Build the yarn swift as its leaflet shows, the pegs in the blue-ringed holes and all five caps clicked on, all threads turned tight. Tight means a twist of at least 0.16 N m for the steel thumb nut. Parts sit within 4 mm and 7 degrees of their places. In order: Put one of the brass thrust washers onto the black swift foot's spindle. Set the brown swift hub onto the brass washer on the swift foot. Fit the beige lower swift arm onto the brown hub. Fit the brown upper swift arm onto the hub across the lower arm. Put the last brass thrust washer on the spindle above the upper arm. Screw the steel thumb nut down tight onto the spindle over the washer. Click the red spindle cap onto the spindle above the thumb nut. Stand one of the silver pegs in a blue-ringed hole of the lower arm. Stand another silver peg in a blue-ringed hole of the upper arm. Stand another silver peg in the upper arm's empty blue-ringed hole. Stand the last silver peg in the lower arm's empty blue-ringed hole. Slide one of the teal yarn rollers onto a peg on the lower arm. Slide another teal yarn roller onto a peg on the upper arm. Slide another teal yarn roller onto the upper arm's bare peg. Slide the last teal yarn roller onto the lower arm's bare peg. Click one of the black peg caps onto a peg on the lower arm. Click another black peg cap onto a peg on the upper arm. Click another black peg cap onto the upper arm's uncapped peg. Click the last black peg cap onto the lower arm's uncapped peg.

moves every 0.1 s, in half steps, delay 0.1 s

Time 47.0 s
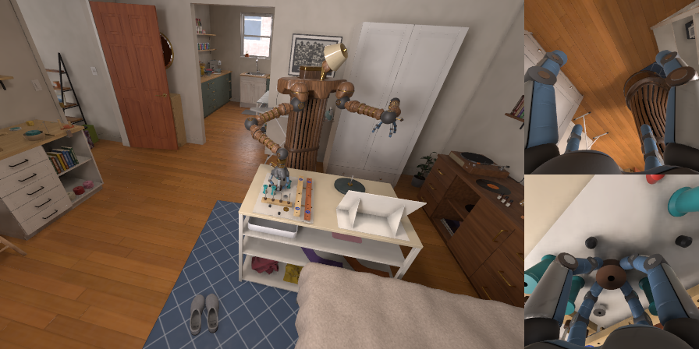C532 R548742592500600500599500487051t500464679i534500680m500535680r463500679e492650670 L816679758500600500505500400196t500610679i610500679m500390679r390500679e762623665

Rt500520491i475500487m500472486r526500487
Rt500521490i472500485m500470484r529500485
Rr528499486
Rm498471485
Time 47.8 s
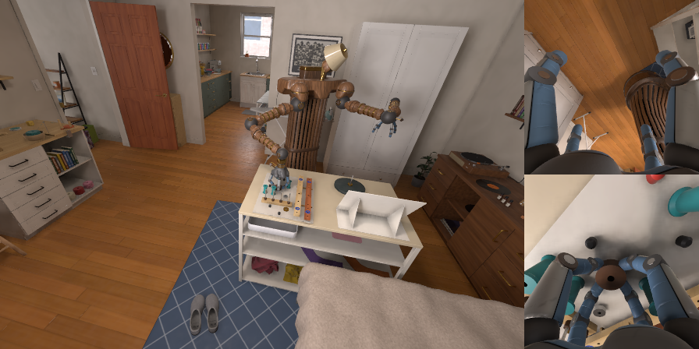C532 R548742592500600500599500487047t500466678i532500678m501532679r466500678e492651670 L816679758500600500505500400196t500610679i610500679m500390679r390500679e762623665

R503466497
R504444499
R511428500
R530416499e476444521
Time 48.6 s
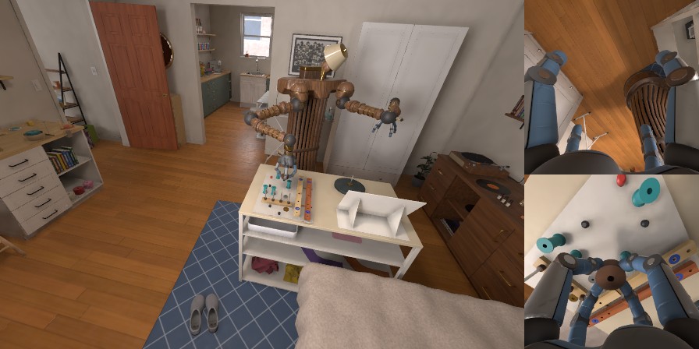C532 R563713594500600500599500487047t500466679i532500678m500532679r466500678e493637662 L816679758500600500505500400196t500610679i610500679m500390679r390500679e762623665

R600464505e513478473
R605472506e516476468
R605478506
R607484506
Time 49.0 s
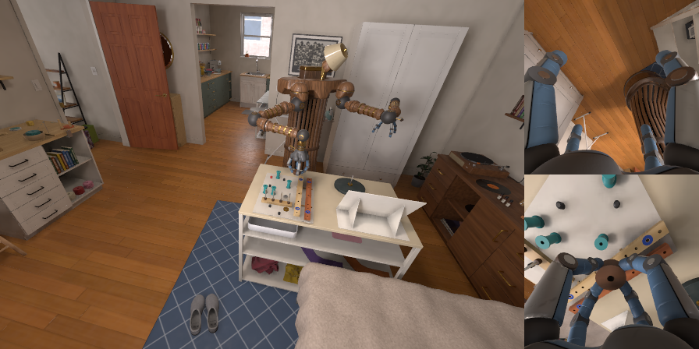C532 R585706596500600500599500487047t500466679i532500678m500532679r466500678e502635648 L816679758500600500505500400196t500610679i610500679m500390679r390500679e762623665

R606488505
R607492506e537490458
R607492506m497472485r527497486
R607490506
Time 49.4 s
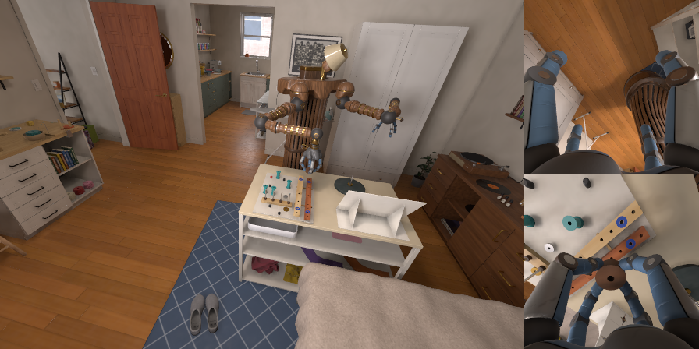C532 R608703598500600500599500487047t500466679i532500678m500532679r466500678e516635633 L816679758500600500505500400196t500610679i610500679m500390679r390500679e762622665

R607492506
R607492506e560488455
R607492506e564486457
R609492505e567488459
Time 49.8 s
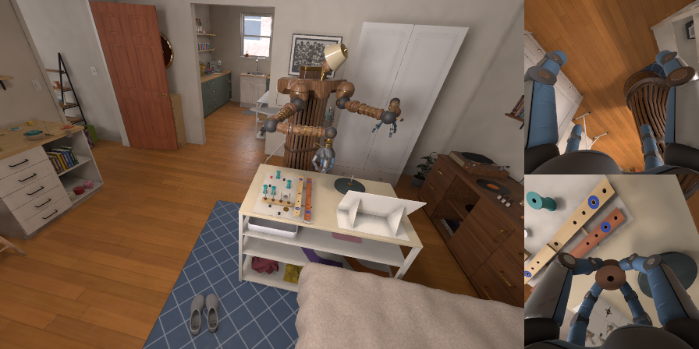C532 R632701600499600500599501487047t500466679i532500678m500532678r465500678e534635620 L816679758500600500505500400196t500610679i610500679m500390679r390500679e762623665

R607492506e570486462
R607492506e572484465
R607492506e575484468
R606494505e579486472
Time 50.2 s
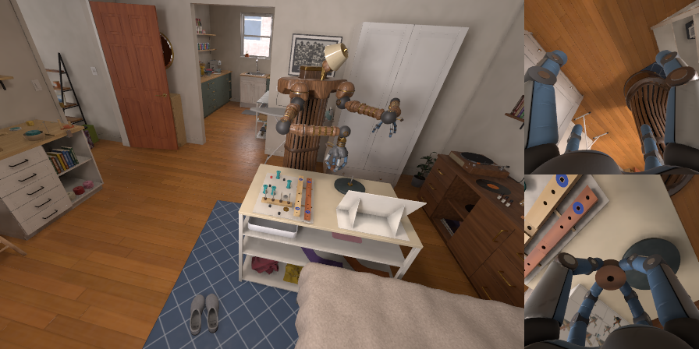C532 R655698602499600501599501487047t500466679i532500678m500532678r465500678e555634611 L816680758500600500505500400196t500610679i610500679m500390679r390500679e762623665

R606496505e581486476
R605498506e582484481
R602500506e578484485
R593502503
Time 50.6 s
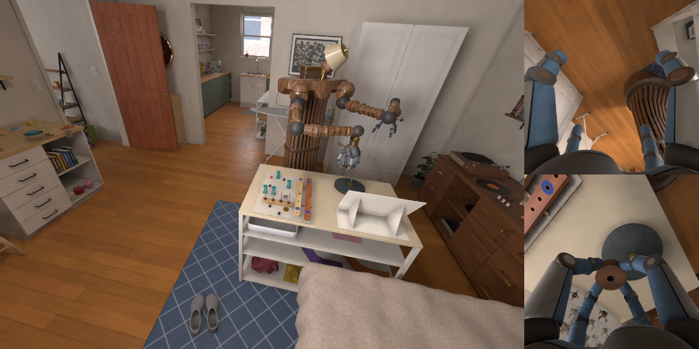C532 R678697604499600501599501487047t500466679i532500678m500532678r465500678e577633606 L816680758500600500505500400196t500610679i610500679m500390679r390500679e762623665

R583506502
R571512503
R558518502
R537524500
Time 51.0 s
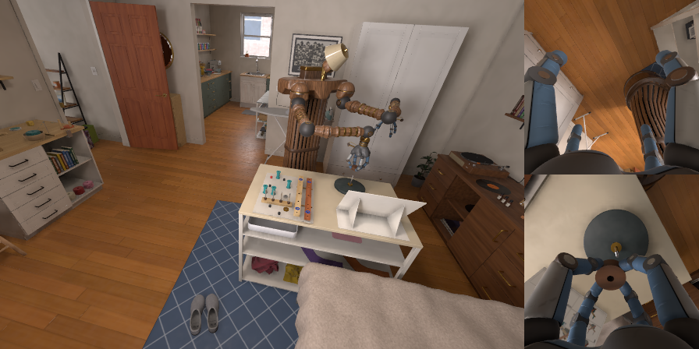C532 R694699605499600501599501487047t500466679i532500678m500532678r465500678e593635606 L816680758500600500505500400196t500610679i610500679m500390679r390500679e762623665

R520526497e500496500
R507524496e490492499
R501518496
R500512497t500521489i474500486m498473486
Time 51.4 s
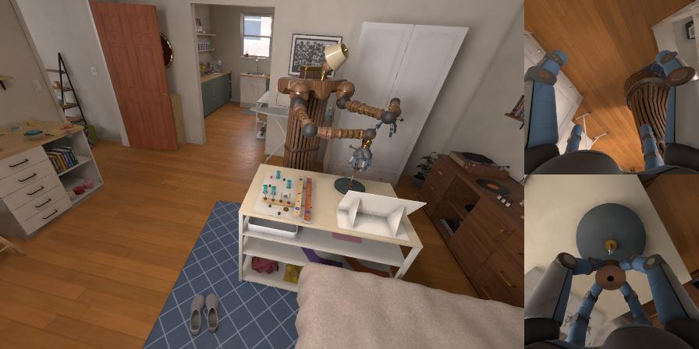C532 R697704605500600500599500487047t500466679i532500678m500532678r465500678e595636606 L816680758500600500505500400196t500610679i610500679m500390679r390500679e762623665

hold
hold
R501504496
hold
R500504497
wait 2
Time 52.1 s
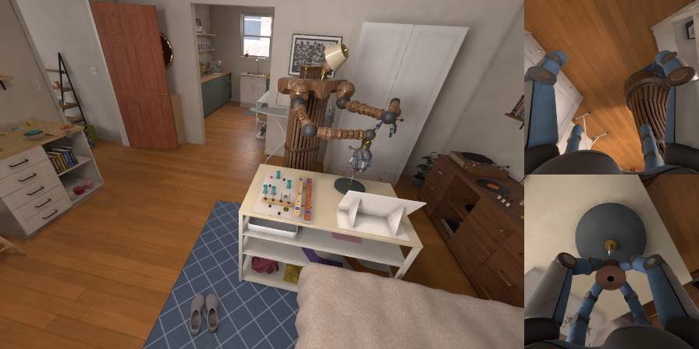C532 R697704605500600500599500487047t500466678i532500678m500532678r465500678e595637606 L816680758500600500505500400196t500610679i610500679m500390679r390500679e762622665

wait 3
R494514503
R489528511
R487536513499500501500
R491538508
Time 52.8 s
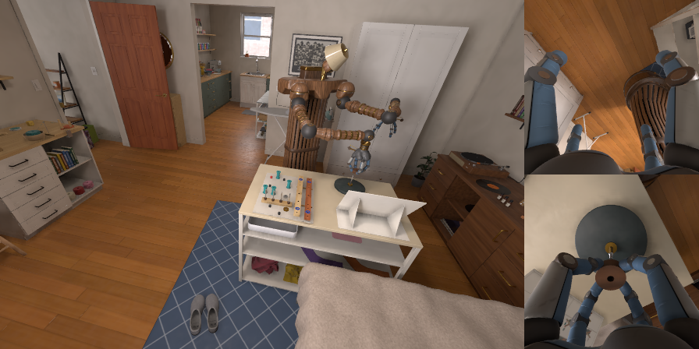C532 R695708607500600500599500487047t500466678i532500678m500532678r465500678e593639607 L816680758500600500505500400196t500610679i610500679m500390679r390500679e762622665

R496534504
R497528500
R500522497
R501518496e489488497
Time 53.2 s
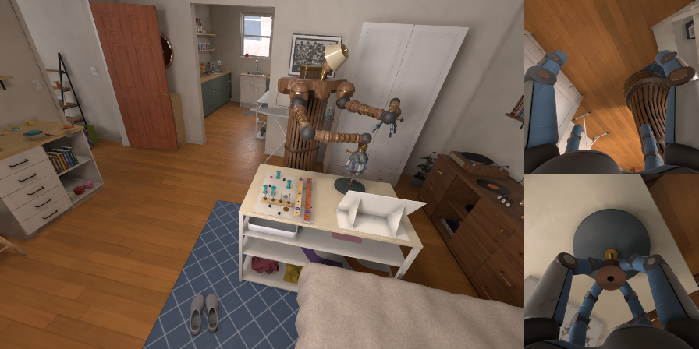C532 R694714608499600499599501487047t500466678i532500678m500532678r465500678e592643607 L816680758500600500505500400196t500610679i610500679m500390679r390500679e762622665

R501518496e489488497
R500520497
R500526497
R500528497
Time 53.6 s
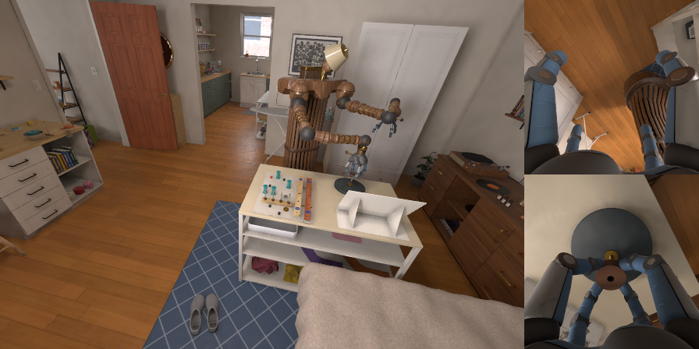C532 R694718608499600499599501487047t500466678i532500678m500532678r465500678e593644607 L816680758500600500505500400196t500610679i610500679m500390679r390500679e762622665

R500526497
R501524496
R501524496
R500526497
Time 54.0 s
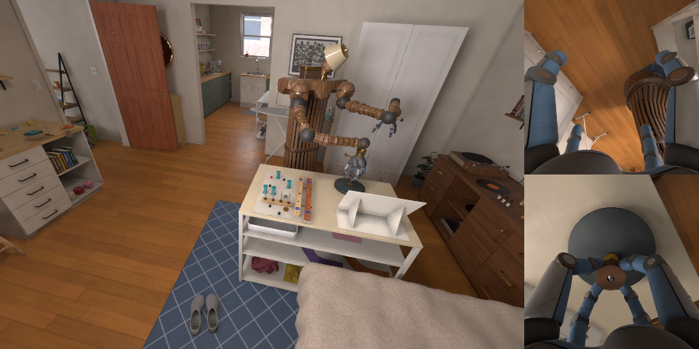C532 R694723608499600499599501487047t500466678i532500678m500532678r465500678e593647608 L816680758500600500505500400196t500610679i610500679m500390679r390500679e762622665

R500532497
R501538496
R501536496i474499486m498473487r528498486
R500532497e487496499
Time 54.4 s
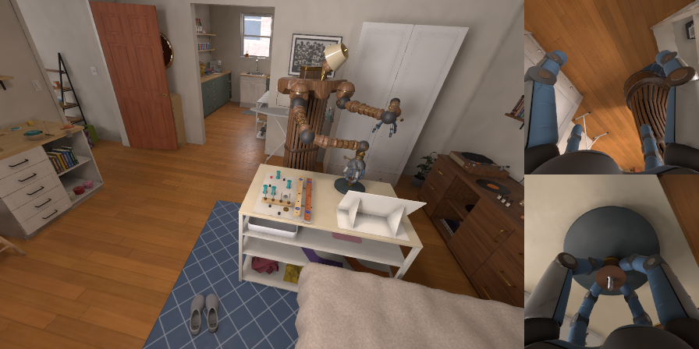C532 R694729608499600500599501487047t500466678i532500678m500532678r466500678e593651609 L816680758500600500505500400196t500610679i610500679m500390679r390500679e762622665

R500526497e487496499
R500520497e487498499
R500516497
R501512496
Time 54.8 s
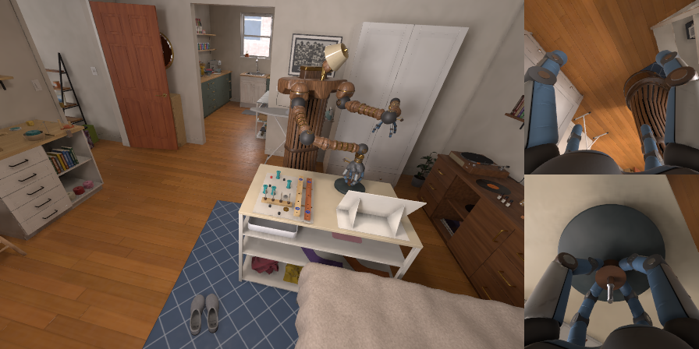C532 R694734608499600499599501487047t500466678i532500678m500533679r466500678e593652610 L816680758500600500505500400196t500610679i610500679m500390679r390500679e762623665

R501508496
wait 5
R501506496
hold
hold
Rt499516493i488498495m498480491r514498494
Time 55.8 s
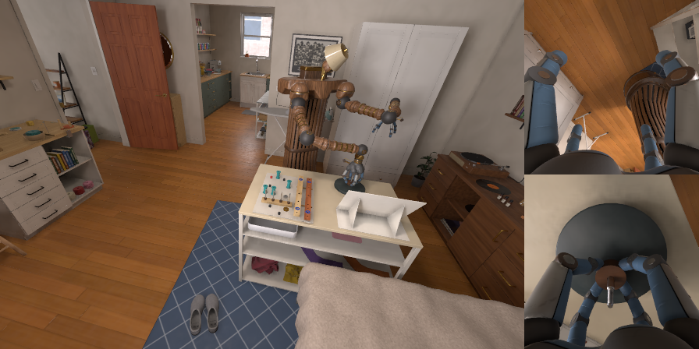C532 R694735608499600499599501487047t500466678i532500678m500533679r465500678e593652610 L816680758500600500505500400196t500610679i610500679m500390679r390500679e762623665

Rt500495503i509499504m499501501r495498502
Rt500464508i557500507m499527506r446499508
Rt500438504i598500490m500556506r404500490
R500504497t500443499i588501481m501566500r412502481
Rt500465494i551501479m501541496r448501478
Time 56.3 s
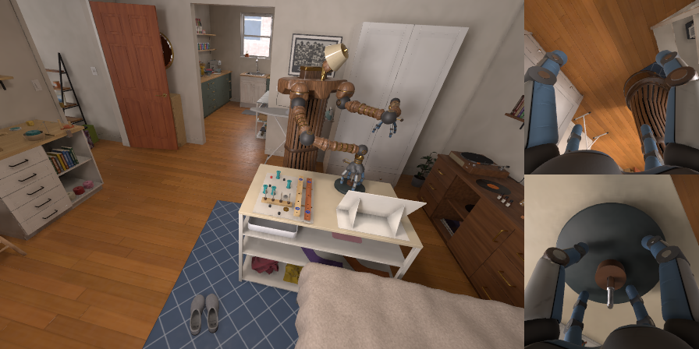C532 R694735608499600499599501487155t500409684i619500676m500583686r381499676e593652610 L816680758500600500505500400196t500610679i610500679m500390679r390500679e762623665

Rt500482495i519501488m500527493
Rt500492497i515500489r486500489
Rt500496498m500509497
Rt500497499
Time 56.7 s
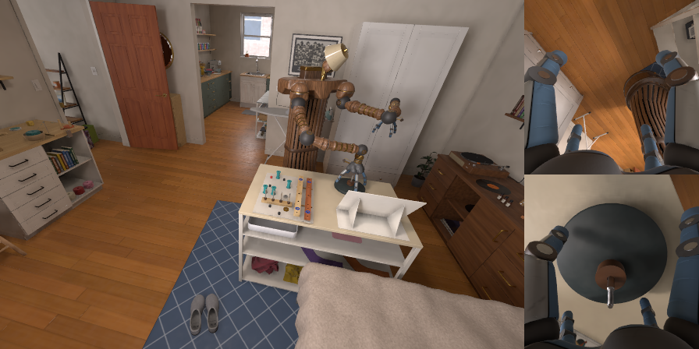C532 R694735608499600499599501487195t500392679i645500659m500609679r357500660e593652610 L816680758500600500505500400196t500610679i610500679m500390679r390500679e762623665

Rt500498500
R500496497t500510500m500495500
R500478497t500513500m500489500
R492464491t500511499m500488500
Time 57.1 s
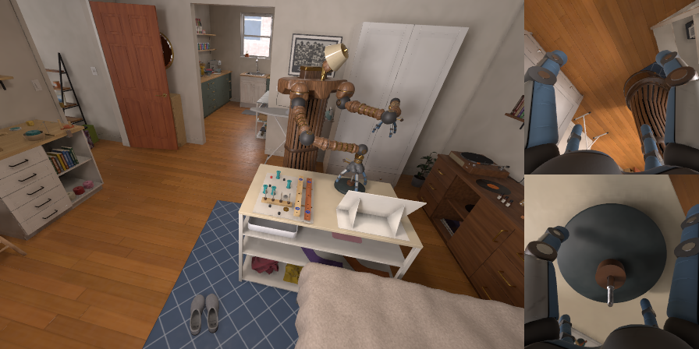C532 R694732608499600499599500487184t500400679i644500659m500603679r354500658e593651609 L816680758500600500505500400196t500610679i610500679m500390679r390500679e762623665

R475458486t500507500m500489500
R449464477t500505500m500489500e436460490
R422474467t500505500m500489500
R407486460t500505500m500489500
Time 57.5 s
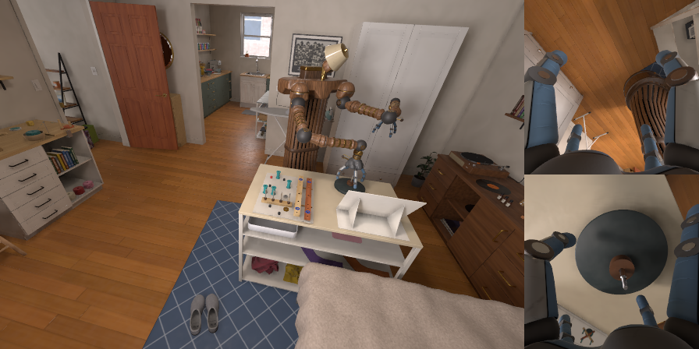C532 R683724604500600499599500487161t500408679i644500659m500589679r354500658e582646608 L816680758500600500505500400196t500610679i610500679m500390679r390500679e762622665

R404492460503502500500t500507500m500489500
R404492460501504501500t500508500m500489500e394474512
R404494460501504501500t500508500m500488500e395472516
R403494458501504501500t500508500m500488500e398476522
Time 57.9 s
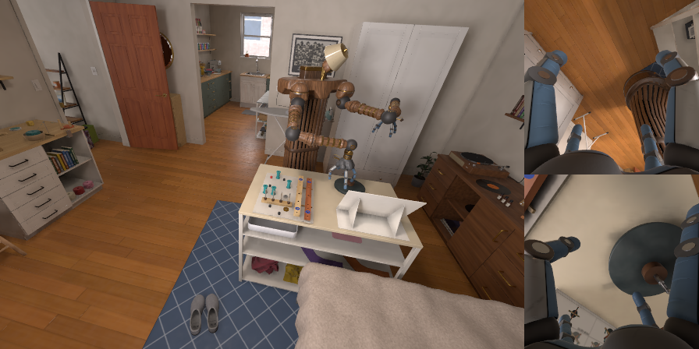C532 R662721596500600499599500485138t500417679i644500659m500575679r354500658e562644611 L816680758500600500505500400196t500610679i610500679m500390679r390500679e762623665

R403496458501504501500t500508500m500488500e398478528
R403496458t500508500m500488500e399476532
R403498458501504501500t500508500m500488500e402476535
R404496457t500508500m500488500e404476539
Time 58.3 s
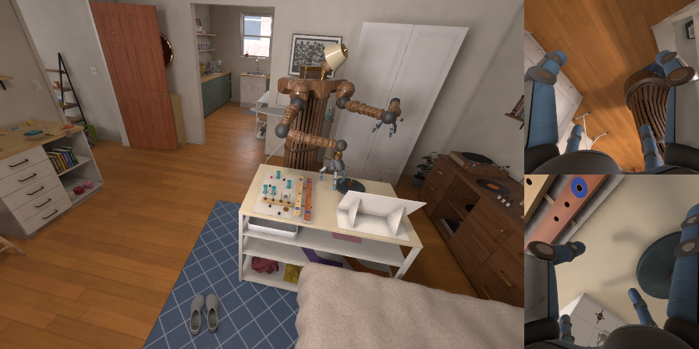C532 R640720588500600500598500483113t500428679i644500659m500560679r354500658e544642616 L816680758500600500505500400196t500610679i610500679m500390679r390500679e762622665

R405496458500504500500t500511500m500488500e405476543
R404496460500504500500t500512500m500487500e406476548
R404498460501504501500t500512500m500487500e411476549
R404498457501504501500t500513500m500487500e419478549
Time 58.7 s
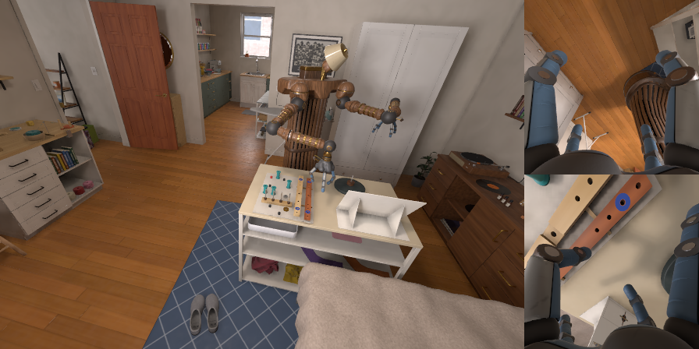C532 R618718579500600500598500480083t500442679i644500659m500545679r354500658e530639624 L816679758500600500505500400196t500610679i610500679m500390679r390500679e762623665

R404500457t500513500m500494500e419476552
R405502458500502500500t500513500m500494500e423478553
R407504460t500513500e430482552
R414508461t500504499m500493498r500500501e433480552
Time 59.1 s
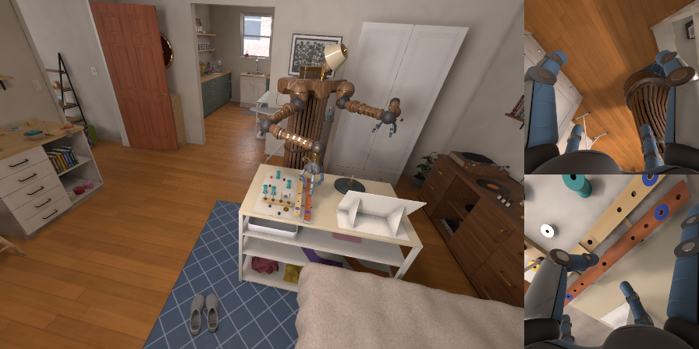C532 R597718571501600500598500479058t500459679i644500659m500536679r354500658e519638631 L816679758500600500505500400196t500610679i610500679m500390679r390500679e762622665

R422514467t500511495i499500501m500481492r505500504
R439524473t500502500i502500498m500499500r501500500
R459534479t500508498i499500500m500493497r501500501
R476538487t500497502i502500498m500510503r494500495
